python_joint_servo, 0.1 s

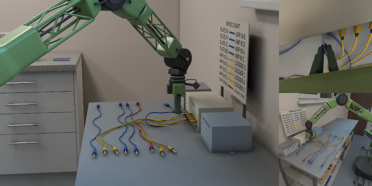R joints -5 58 73 0 49 38, 1044 82 31, 0 0 -100, -55 -83 0, 12. Torso joints 658. Base. Camera -197 -1272 538, 59 77 -22, 79 -61 -1
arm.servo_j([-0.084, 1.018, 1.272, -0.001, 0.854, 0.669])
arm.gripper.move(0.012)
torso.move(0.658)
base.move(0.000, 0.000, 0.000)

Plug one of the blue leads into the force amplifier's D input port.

arm.servo_j([-0.078, 1.026, 1.251, -0.002, 0.867, 0.664])
arm.gripper.move(0.000)
